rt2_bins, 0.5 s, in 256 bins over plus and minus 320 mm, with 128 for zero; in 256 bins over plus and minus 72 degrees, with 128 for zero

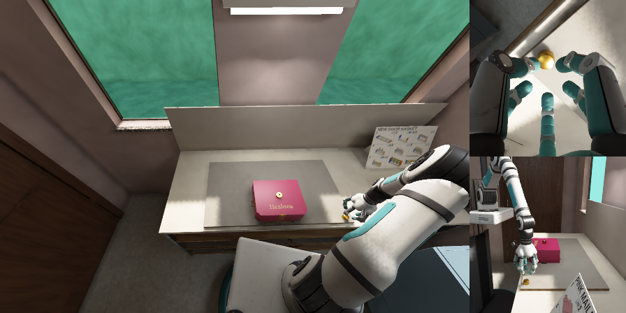R 460 -351 93, 0 0 -100, 99 16 0, 42, tips 0 -29 147, 28 -8 147, 17 24 147, -17 23 147, -28 -9 147. Base. Camera 18 200 921, 64 13 -75, 20 -98 0

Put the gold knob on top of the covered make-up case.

0 128 127 110 128 128 129 187 128 128 128 128 128 128 128 128 128 128 128 128 128 128 128 128 128 128
